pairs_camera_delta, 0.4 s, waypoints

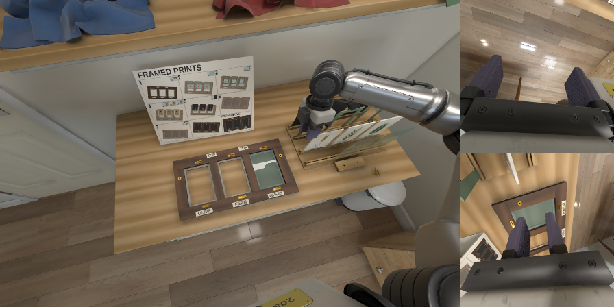R 254 -70 575, 7 66 75, 22 72 -65, 26. L -377 219 164, 0 41 91, 94 -31 14, 94. Base. Head -20 66. Camera 1521, 0 -41 -91

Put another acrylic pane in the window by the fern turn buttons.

R: position x=+162 y=+1 z=-3 rotation rx=+16.3 ry=-3.5 rz=+1.5 | L: position x=+0 y=+0 z=+0 rotation rx=-0.1 ry=-0.1 rz=+0.0 | base forward=+0 left=+0 turn_left=+0.0
